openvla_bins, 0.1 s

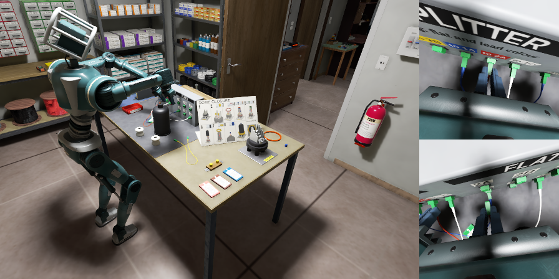R -270 -270 1748, 20 66 72, 68 44 -59, 8. L -358 -310 1878, 32 57 75, 67 42 -61, 8. Base. Camera 884, 3 -84 -55

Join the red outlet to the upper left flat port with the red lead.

128 128 128 128 128 128 0 129 127 129 128 128 128 0 128 128 128
